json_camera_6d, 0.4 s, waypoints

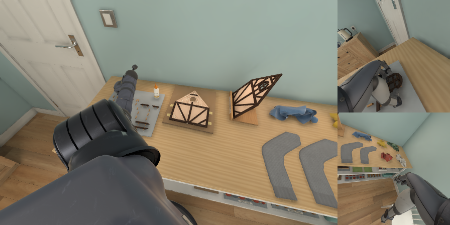R 505 399 -17, 0 64 77, 82 -44 37, 96, tips 15 -12 123, 21 106 124, 4 106 125, -13 107 122, -28 104 102. L -309 -140 953, 0 47 88, 98 19 -10, 28, tips 16 -17 107, 16 -77 108, 7 -43 70, -10 -40 62, -21 -39 56. Base. Head 55 50. Camera 653, 0 -64 -77
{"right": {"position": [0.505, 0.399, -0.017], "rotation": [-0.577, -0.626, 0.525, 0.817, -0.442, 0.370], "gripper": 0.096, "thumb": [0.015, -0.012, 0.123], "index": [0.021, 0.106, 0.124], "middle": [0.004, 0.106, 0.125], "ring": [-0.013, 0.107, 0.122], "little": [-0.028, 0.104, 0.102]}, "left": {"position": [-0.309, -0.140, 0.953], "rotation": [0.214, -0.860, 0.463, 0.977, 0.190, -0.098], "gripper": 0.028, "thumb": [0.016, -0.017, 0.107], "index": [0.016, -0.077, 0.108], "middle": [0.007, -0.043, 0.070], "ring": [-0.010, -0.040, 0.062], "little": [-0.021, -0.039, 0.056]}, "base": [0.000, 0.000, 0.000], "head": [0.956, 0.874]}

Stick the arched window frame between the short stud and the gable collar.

{"right": {"position": [0.505, 0.399, -0.017], "rotation": [-0.577, -0.626, 0.525, 0.817, -0.442, 0.370], "gripper": 0.096, "thumb": [0.015, -0.012, 0.123], "index": [0.021, 0.106, 0.124], "middle": [0.004, 0.106, 0.125], "ring": [-0.013, 0.107, 0.122], "little": [-0.028, 0.104, 0.102]}, "left": {"position": [-0.308, -0.145, 0.948], "rotation": [0.214, -0.860, 0.463, 0.977, 0.190, -0.098], "gripper": 0.013, "thumb": [0.017, -0.021, 0.107], "index": [0.016, -0.073, 0.107], "middle": [0.007, -0.043, 0.069], "ring": [-0.010, -0.041, 0.061], "little": [-0.021, -0.040, 0.056]}, "base": [0.000, 0.000, 0.000], "head": [0.955, 0.873]}
